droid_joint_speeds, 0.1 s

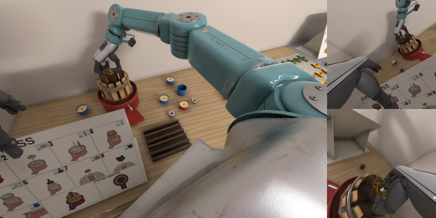R joints 95 27 -94 40 127 -71 -68, 625 -211 1045, 0 0 -100, 27 96 0, 16, tips 16 24 106, 17 67 108, 6 44 68. L joints 106 31 -74 127 73 -100 83, 400 70 1184, 0 1 -100, -99 16 0, 96, tips 15 12 123, 21 -106 124, 4 -106 125. Torso joints 357. Base. Head -43 52. Camera 107 -52 1407, 45 -42 -78, -68 -73 0

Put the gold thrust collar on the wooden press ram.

[0.02, 0.01, 0.00, 0.03, -0.01, -0.01, 0.02, 0.80, 0.000, -0.012, 0.000, -0.001, 0.014, 0.002, 0.000, 0.000, 0.000, 0.00, 0.00, 0.00, 0.00, 0.00, 0.00, 0.00, 0.00, 0.000, 0.000, 0.000, 0.000, 0.000, 0.000, 0.000, 0.000, 0.000, 0.000, 0.000, 0.000, 0.00, 0.00, 0.00]
